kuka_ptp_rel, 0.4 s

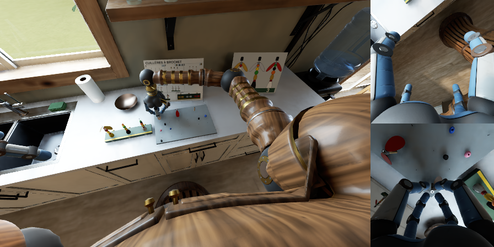R joints 24 74 -93 93 74 -88 -14, 673 -3 61, 0 0 -100, 10 99 0, 27, tips 0 -23 179, 23 0 178, 0 23 179, -23 0 179. L joints 100 102 -38 144 -39 107 -24, 265 360 484, 0 0 -100, 15 -99 0, 195, tips 0 110 179, 110 0 179, 0 -110 179, -110 0 179. Torso joints 428. Base. Camera 103 -19 749, 52 -17 -84, -30 -95 0

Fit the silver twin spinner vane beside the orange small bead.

R: PTP_REL {A1 0.05, A2 -0.10, A3 -0.06, A4 0.01, A5 -0.10, A6 0.05, A7 -0.02}
R: GRIP(25.8)
R: SET_thumb({thumb_x 0.0, thumb_y 1.7, thumb_z 0.4})
R: SET_middle({middle_x 0.0, middle_y -1.0, middle_z 0.0})
